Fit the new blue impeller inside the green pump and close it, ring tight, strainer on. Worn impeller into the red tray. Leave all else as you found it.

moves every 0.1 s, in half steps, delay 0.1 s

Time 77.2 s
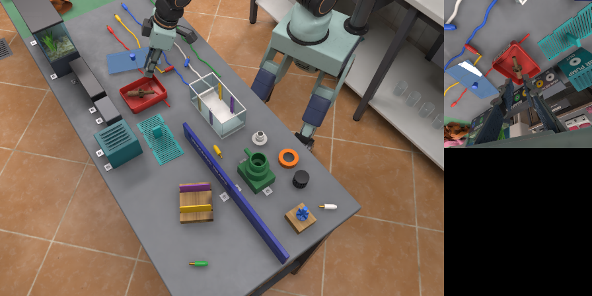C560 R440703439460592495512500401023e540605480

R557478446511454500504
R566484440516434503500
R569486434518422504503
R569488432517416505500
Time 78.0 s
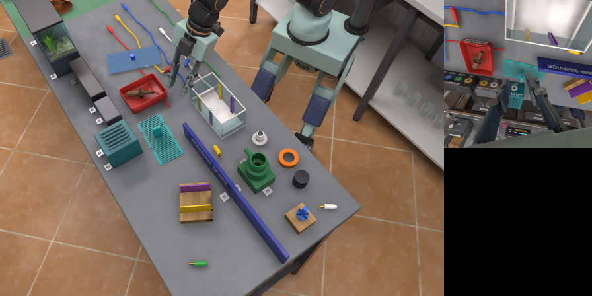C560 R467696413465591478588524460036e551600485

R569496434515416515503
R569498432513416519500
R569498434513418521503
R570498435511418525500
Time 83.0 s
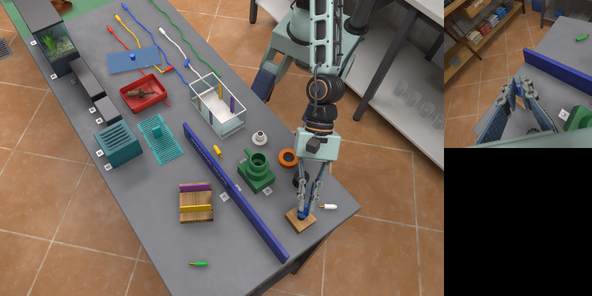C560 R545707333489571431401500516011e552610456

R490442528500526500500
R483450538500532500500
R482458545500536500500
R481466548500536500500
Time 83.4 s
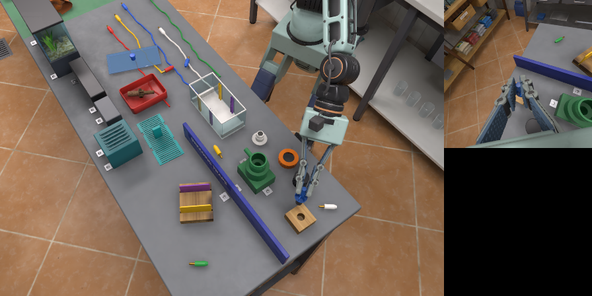C560 R543696341474571435407500537011e559605464

R477468551500536500500
R476472553502536501500
R478474554502538501500
R478476554502536501500
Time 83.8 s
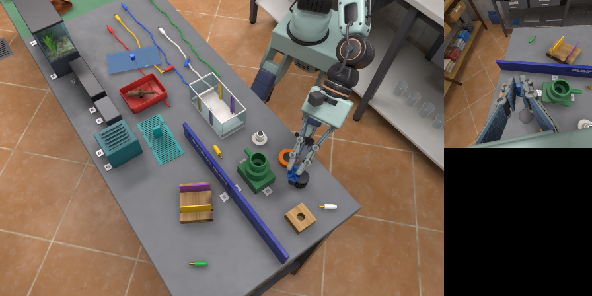C560 R538689353458572444421500561011e564602471

R477478556502536501500
R477482557500536500500
R477488557500536500500
R477494556502532501500
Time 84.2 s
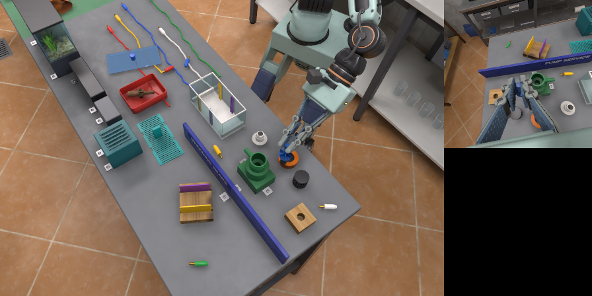C560 R533685365445571457439501580011e567601475

R483502543502522501500
R490508528500512500500
R493508515
hold
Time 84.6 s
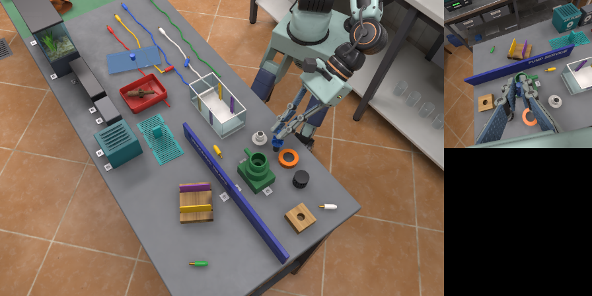C560 R530686372440571464448500586011e567600477

hold
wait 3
R503500499
hold
hold
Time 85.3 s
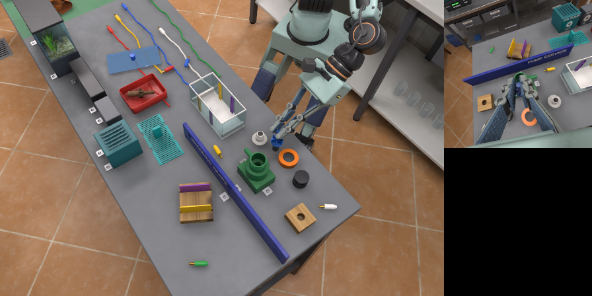C560 R531686372440572464448500586011e567600477

hold
R490500493
R478500486
R469500482
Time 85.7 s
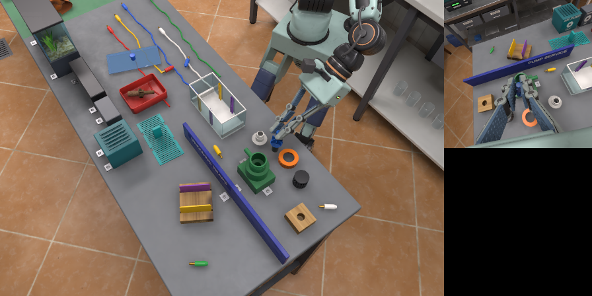C560 R528686370440572464448500586011e567601476

R465500480
R464498477500500500500
R468500479
R476502485
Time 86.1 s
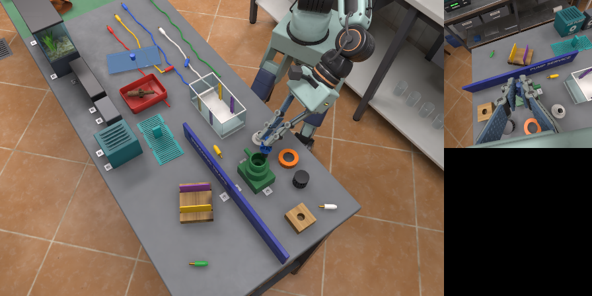C560 R521686366440572464449500586011e564602472

R485508493
R495518498
R501530498
R501534498
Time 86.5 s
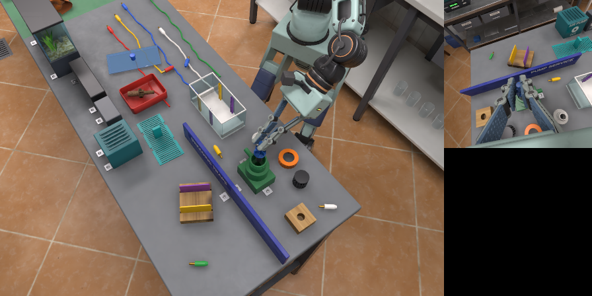C560 R519690365440572464448500586011e564603469

R500534500
R499528502
R501522503
R499516502
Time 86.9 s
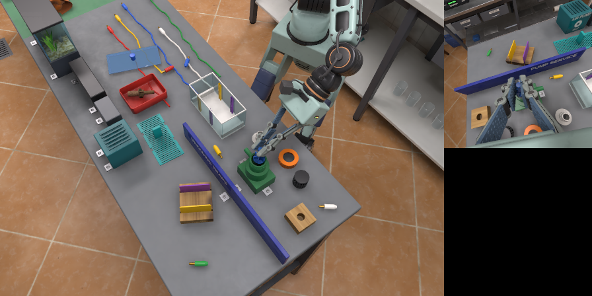C560 R519696365440572464448500586011e563604467

R500510500
R500508500
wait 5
R500506500
hold
R503506499
hold
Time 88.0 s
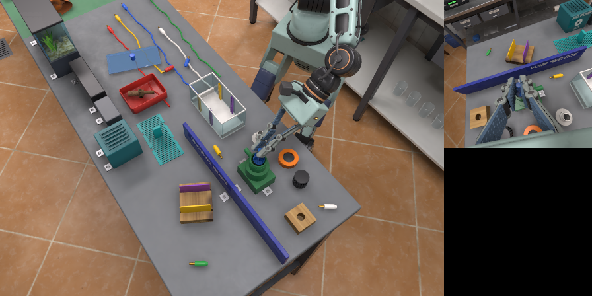C560 R519697365440571464449500586011e563604466

R501506498
R499506497
hold
R498506499
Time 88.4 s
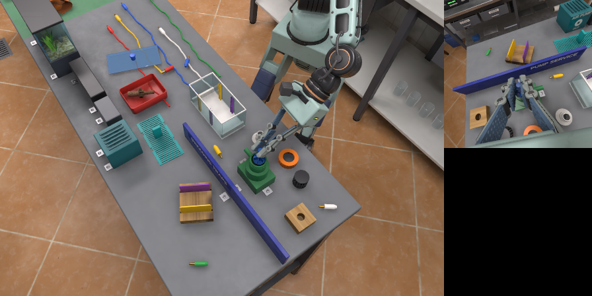C560 R519697365440572464449500586011e563604466

R497506501
R497506503
R498506504
hold
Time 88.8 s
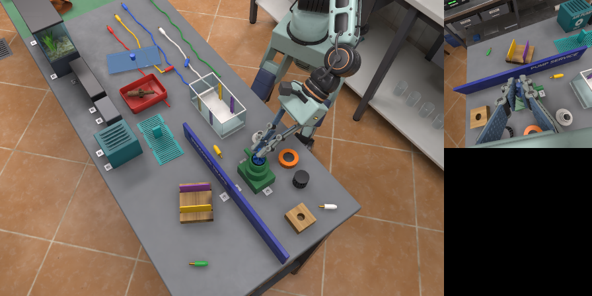C560 R519697365440571463448501586011e563604467

R500506504
hold
R502502501
R503500499
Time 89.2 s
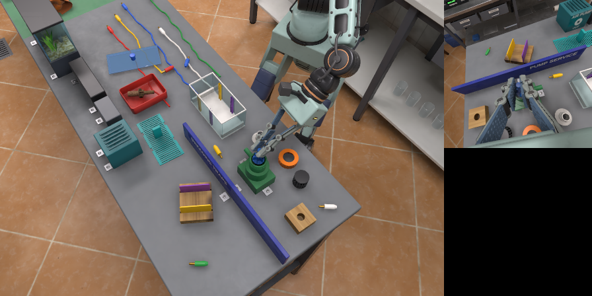C560 R519698366440572464449500586011e563604467

R501502498
R500504500
R500506500
R500506500
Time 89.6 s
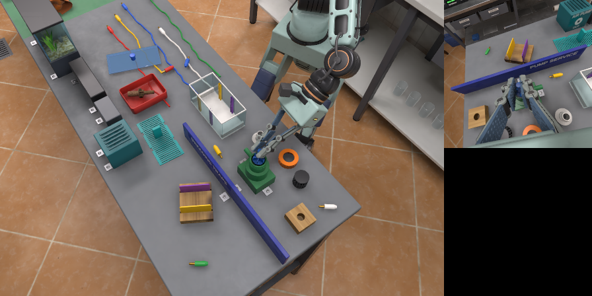C560 R519699365440572464448500586011e563604466

R500506500
R500506500
R500506500499500502500
R500506500
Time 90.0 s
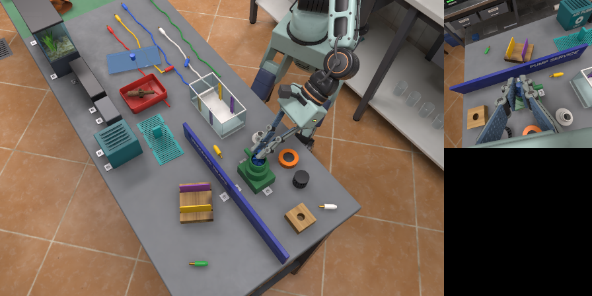C560 R519700365440571464448500586011e563604465

R502504501
R500504500
R500506500
R499506502
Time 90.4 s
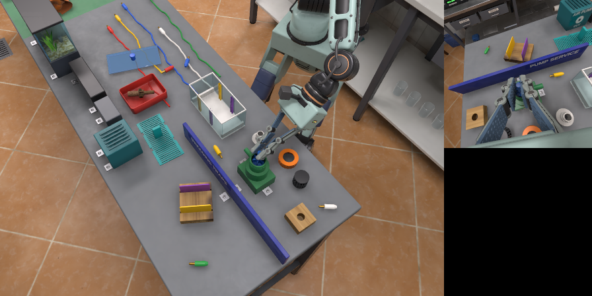C560 R519701365440571464448500586011e563605465

R499506502
R500504500
R500506500
R500506500
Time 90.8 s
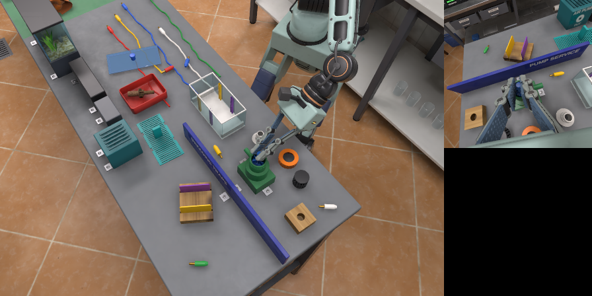C560 R519702365440571464448500586011e563605464

R500506500
R500506500
R500506500
R500506500
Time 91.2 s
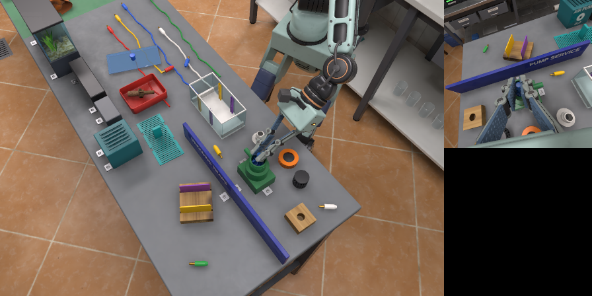C560 R519704365440571464448500586011e563605463

R500504500
R500506500
R500506500
R500506500
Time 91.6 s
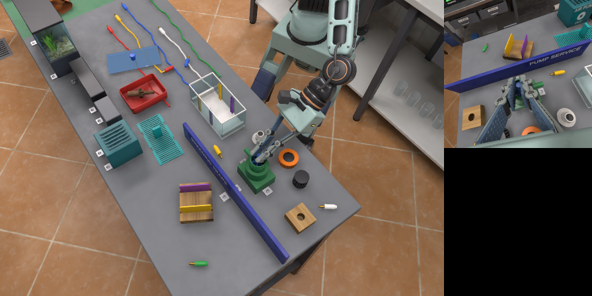C560 R519705365440571464448500586011e563606463

R500504500
R500506500
R500506500
R500508500
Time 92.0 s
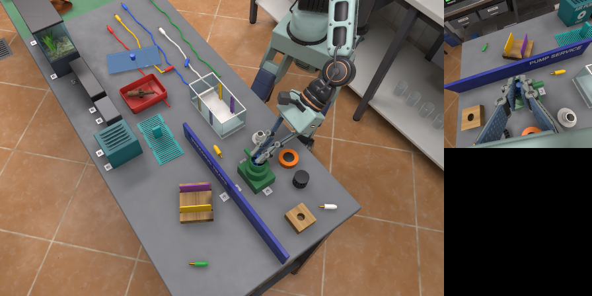C560 R519706365439571464449500586011e563606462

R500510500
R500508500
hold
R499506502
hold
R500506500502500501500
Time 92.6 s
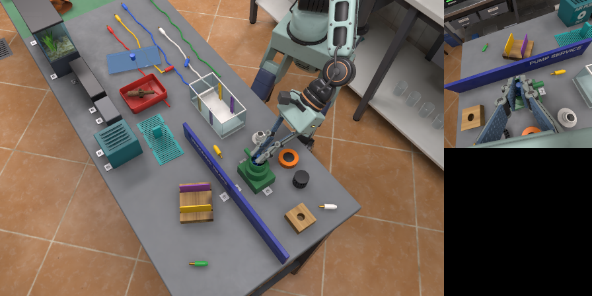C560 R519706365439571463448500586011e563606462

R500500500500500500500
hold
hold
hold
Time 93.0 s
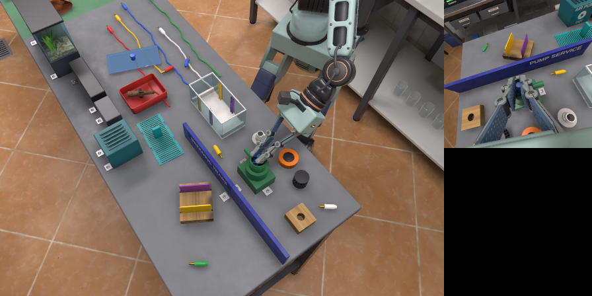C560 R519706365440571463448500586011e563606462

hold
R500500500500500500517
hold
hold
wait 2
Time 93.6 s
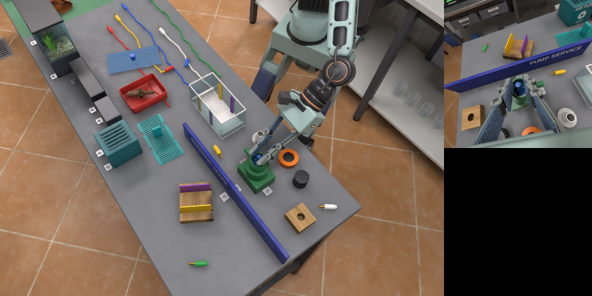C560 R519706365440571463448500586028e563606462

hold
hold
hold
hold
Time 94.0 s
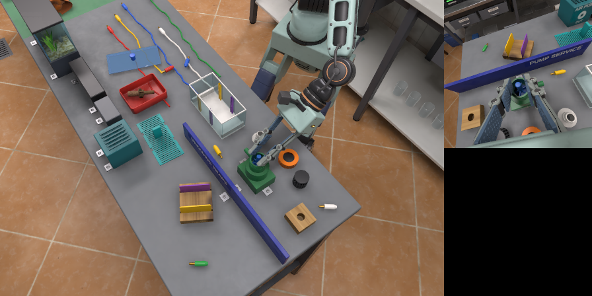C560 R519706365440571463448500586028e563606462

hold
hold
hold
R500478500
R499454502503500499505
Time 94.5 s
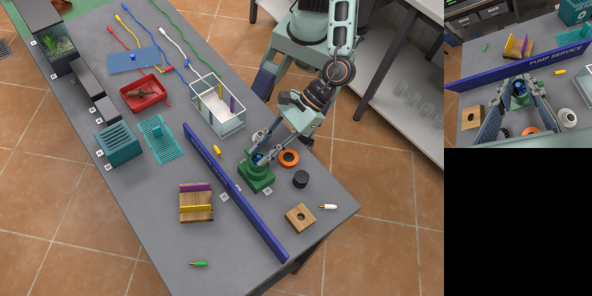C560 R519704365439571463448500586028e563605463

R500442511508498492500
R501448522512494483511
R504472541517492477500
R504496554519490476506
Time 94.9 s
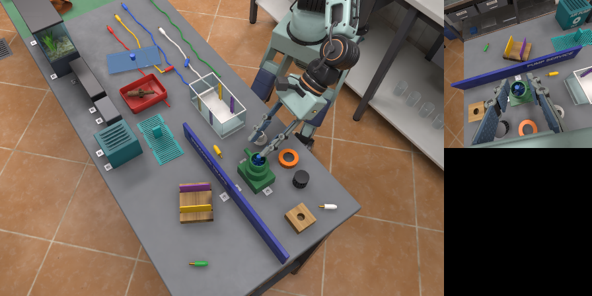C560 R519694371449580468445499584039e562602472

R504520559520490474500
R504534559523490473507
R504544554523490473500
R506548551521488472503
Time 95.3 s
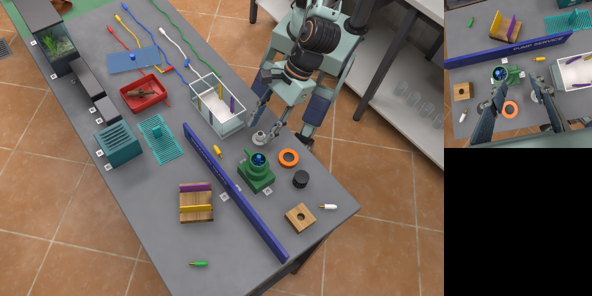C560 R521700383468592478438497579052e559601477

R504552545521488472500
R503556543524490471500
R503560537523490473500
R503560532520490474500
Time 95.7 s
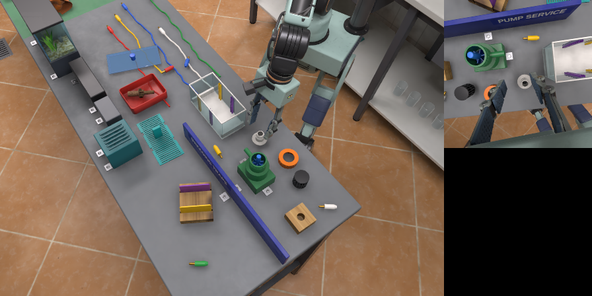C560 R521712392489599492432499573054e552603472

R503556523515492481500
R501546513510496487500
R501526507
hold
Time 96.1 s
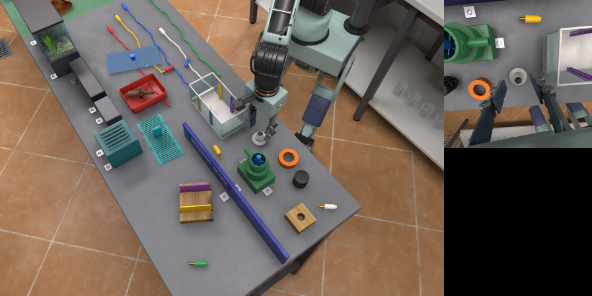C560 R522722396500600500429500570054e546607467

hold
hold
R504518502502500501497
R507536503
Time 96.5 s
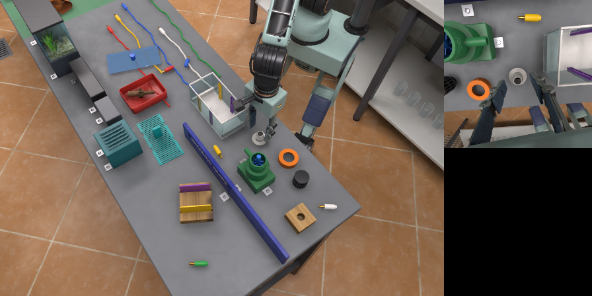C560 R522723396500600500429500570053e546607466

R505544502500500500490
R502536501
R500522500
hold
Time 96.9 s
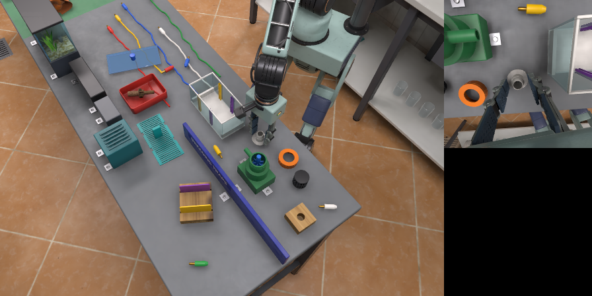C560 R523731396500600500429500570043e544609463

hold
R500500500500500500471
hold
hold
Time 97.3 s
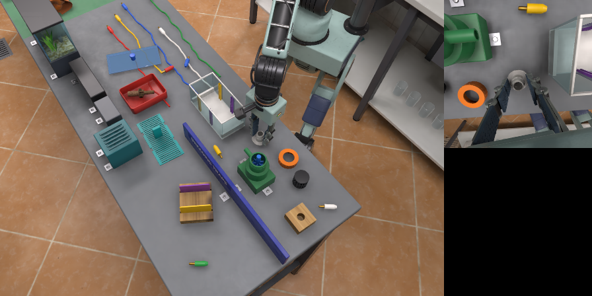C560 R523731396500600500429500570027e544609463

hold
hold
hold
hold
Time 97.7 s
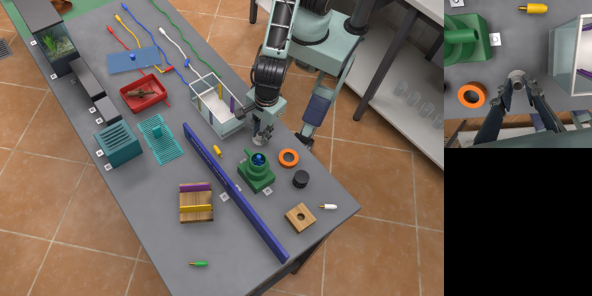C560 R523731396500600500429500570026e544609463

hold
R500478496500498500500
R500452489
R501428474500498500500
R501414459500496500500
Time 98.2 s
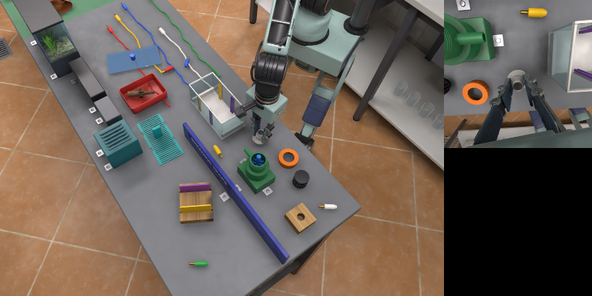C560 R523724394500600500428500570026e545608466

R503410449501496498500
R504412443501496498500
R503418440503494499500
R503426438
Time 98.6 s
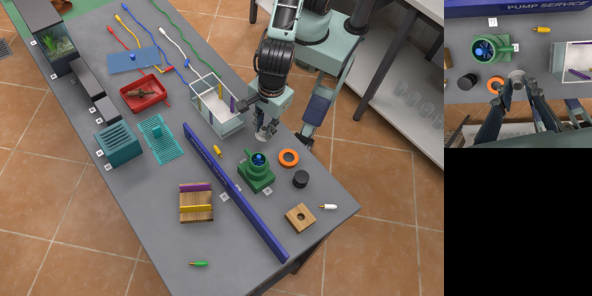C560 R523704383501600501426500567026e545609462

R503450444500496500500
R502476455
R501502472
R502520486
